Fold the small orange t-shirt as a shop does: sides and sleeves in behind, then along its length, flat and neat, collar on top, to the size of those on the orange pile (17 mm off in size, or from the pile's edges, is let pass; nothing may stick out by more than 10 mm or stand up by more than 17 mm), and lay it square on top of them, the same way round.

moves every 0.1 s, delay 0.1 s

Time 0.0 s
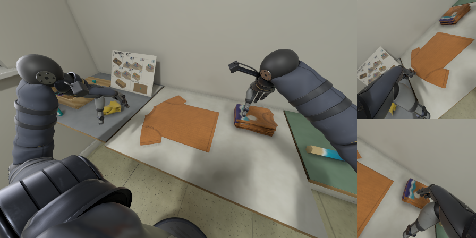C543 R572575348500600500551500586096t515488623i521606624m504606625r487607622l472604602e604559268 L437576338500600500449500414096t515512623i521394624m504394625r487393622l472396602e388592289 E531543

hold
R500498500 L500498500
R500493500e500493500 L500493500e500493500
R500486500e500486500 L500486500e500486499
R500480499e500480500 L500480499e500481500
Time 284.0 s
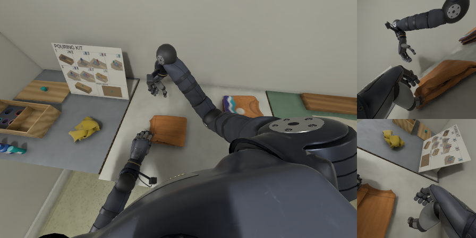C560 R476617352522597490413524542046t515516624i521578626m504578625r487578622l472580609e539611312 L465646301516571568484570431033t515477624i521429626m504429626r487428622l472426609e428620177 E475560

L492497494498508501500t500503500r500497500l500498500
L490497495498509501500t500503500i500497500m500497500r500497500l500497500
L489497495499509500500t500503500m500497500r500497500
L488497495499510500500t500503500i500497500m500497500r500497500l500497500
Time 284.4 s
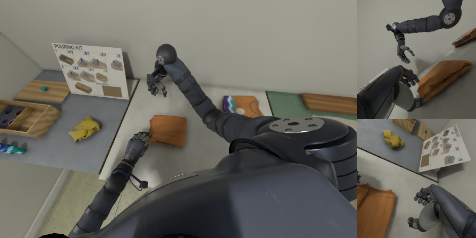C560 R477617352522597490413524542046t515516624i521578626m504578625r487578622l472580609e539611312 L461645298524573564474568432041t515481624i521425626m504425626r487424622l472422609e408613180 E475560

L486497495499512500500t501503500m500497500l500497500
L484497496499513500500t501503500i500497500r500498500
L483497498499513500500m500498500r500498500l500498500
L487498499500510500500
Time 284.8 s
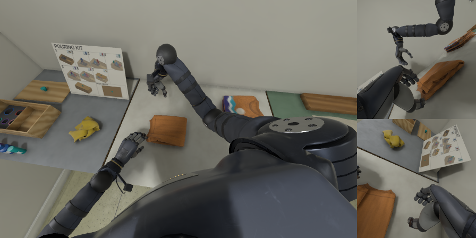C560 R477617352522597490413524542046t515516624i521578626m504578625r487578622l472580609e539611312 L457644296533574559463567436047t515484624i521422626m504422626r487422622l472419610e394605186 E475560

L491498499500506500500t500501500
hold
L499500499
hold
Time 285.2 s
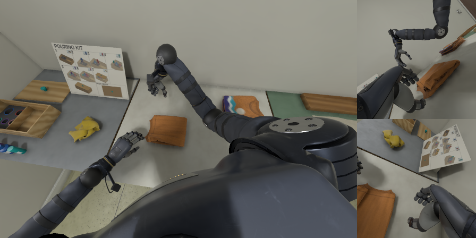C560 R477617352522597490413524542046t515516624i521578626m504578625r487578622l472580609e539611312 L453643296539574555457567440049t515486624i521421626m504421626r487420622l472418610e387598190 E475560

L500500500
hold
L502499501499500501500
L503498502497499502500
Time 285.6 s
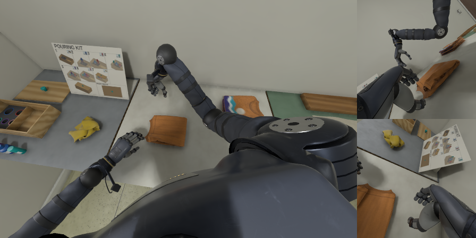C560 R477617352522597490413524542046t515516624i521578626m504578625r487578622l472580609e539611312 L453643295539574554457567440049t515486624i521421626m504421626r487420622l472418610e387598190 E475560

L505497503495497504500
L507496505493495505500t500501500i500499499m500499499r500499500l500499500
L509496507492493505500
L509496507491493506500i500499500e489492528
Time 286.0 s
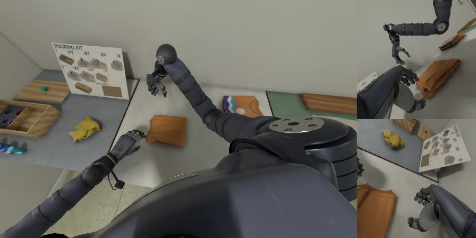C560 R477617352522597490413524542046t515516624i521578626m504578625r487578622l472580609e539611312 L455642297531581550457559432050t515486624i521421625m504421625r487420622l472418610e384596195 E475560

L509497507490493506500m500499500
L509498507489492506500t500501500i500499500r500499500l500499500
L510499506489493505500
L509499506489493505500t500502500i500499500m500499500r500498500l500498500
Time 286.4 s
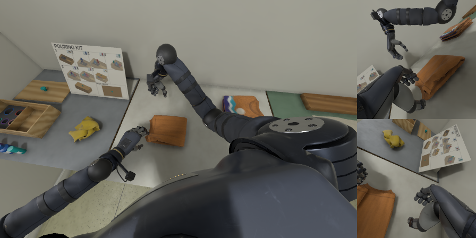C560 R477617352522597490413524542046t515516624i521578626m504578625r487578622l472580609e539611312 L459641300519590539461543419052t515487624i521420625m504420625r487419622l472417610e381594207 E475560

L508501507489492505500t500501500
L509502507489492505500t500502500i500498500m500498500
L509503508488492505500t500501500i500499500
L509503509488491504500t500502500i500498500m500498500r500499500l501499500
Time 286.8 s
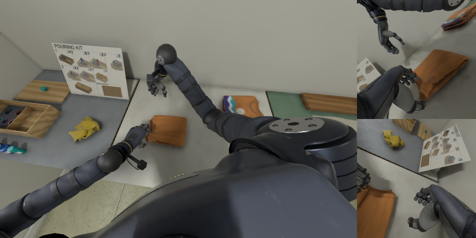C560 R477617352522597490413524542046t515516624i521578626m504578625r487578622l472580609e539611312 L462643303507597522470523407055t515488624i521418625m504418625r487418622l472415610e385599223 E475560

L509503508488491504500t500501500
L509503507489492503500t500501500r500499500
L506504505491494502500
L504504503493496502500e509501517
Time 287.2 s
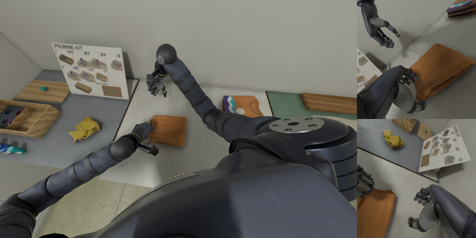C560 R476617352522597490413524542046t515516624i521578626m504578625r487578622l472580609e539611312 L465644305502600508480508402057t515489624i521417625m504417625r487417622l473414610e390602232 E475560

L502504502494497502500
L502505502495498501500
L502507501497499500500
L501508501498500500500
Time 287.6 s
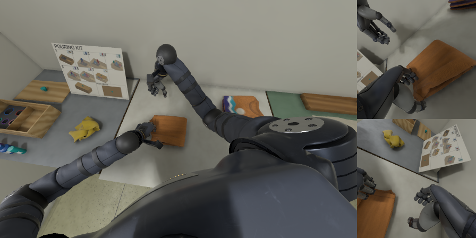C560 R476617352522597490413524542046t515516624i521578626m504578625r487578622l472580609e539611312 L466647306500600499484499401058t515489624i521417625m504417625r487417622l473414610e394603238 E475560

L501509500498500501500
L500508500
L500505500
L500503500
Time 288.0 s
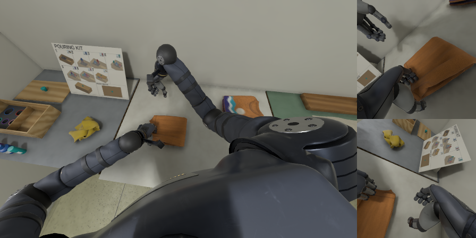C560 R477617352522597490413524542046t515516624i521578626m504578625r487578622l472580609e539611312 L466650306499600497484497401058t515489624i521417625m504417625r487417622l473414610e395604239 E475560

L500502500
hold
hold
hold
L499500500501500499500t500497500i500502500r500501500l500502500
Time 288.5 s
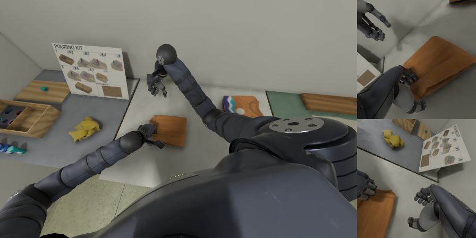C560 R477617352522597490413524542046t515516624i521578626m504578625r487578622l472580609e539611312 L466651306499600497484497401058t515489624i521417625m504417625r487417622l473414610e395605238 E475560

L498500500502500499500t500491500i500505500m500502500r500504500l500504500
L498500501502500500500t500498500i500501500m500501500
L498500502502500500500t500492499i500504500m500503500r500505500l500504500
Lt500499500i500503500m500503500l500501500
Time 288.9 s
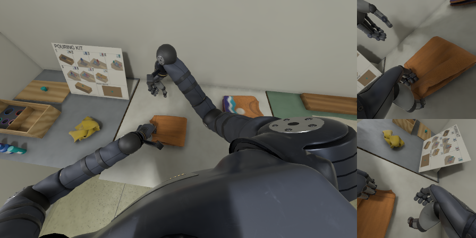C560 R477617352522597490413524542046t515516624i521578626m504578625r487578622l472580609e539611312 L466651307500600500484500401050t515484624i521420625m504418625r487421622l473419610e394605237 E475560

L499500501501500500500t500496500i500505500m500505500r500505500l500503500
Li500505500m500505500l500503500
L500500501t500496500i500505500m500505500r500505500
L500500502501500500500i500504500m500505500l500503500
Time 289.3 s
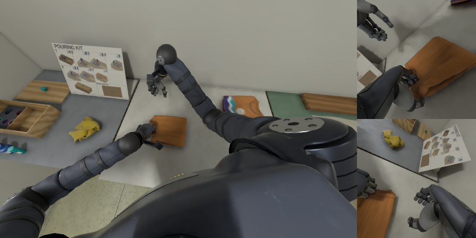C560 R477617352522597490413524542046t515516624i521578626m504578625r487578622l472580609e539611312 L465651307500600501484501401041t515481624i521425625m504423625r487425622l473422610e394605237 E475560

Lt500496500i500505500m500505500r500505500l500503500
Lt500497500m500504500l500503500
L499499500501499499500t500497500m500501500r500505500l500507500
Lt501489498i500506499m500503500r500504500l500508500
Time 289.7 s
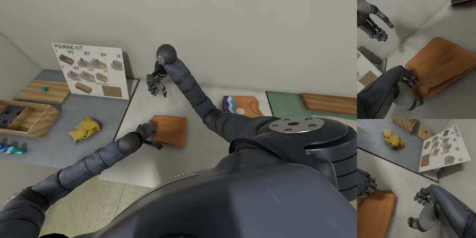C560 R477617352522597490413524542046t515516624i521578626m504578625r487578622l472580609e539611312 L465651307500600502484502401032t515477624i521430625m504429625r487430622l473425610e394605237 E475560

L500500500501500500500t501481495i499510498m500505499r500504500
L500500501t501480494i499511497m500506498r500503500l500504500
Lt501485496i500509498m500506499r500504500l500503500
L500500500501500500500i500506499r500504500l500504500
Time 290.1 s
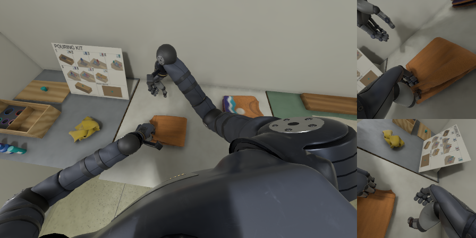C560 R477617352522597490413524542046t515516624i521578626m504578625r487578622l472580609e539611312 L465651308500600503485503401006t516458620i520441623m504434624r487435622l472433610e394605236 E475560

L500500500i500505499m500504500
L500500500501500500500t500494498i500507498m500504499r500504500l500504500
Lt500493497i500507498m500504499r500504500l500504500
L500500499501500500500t500492497i500508498
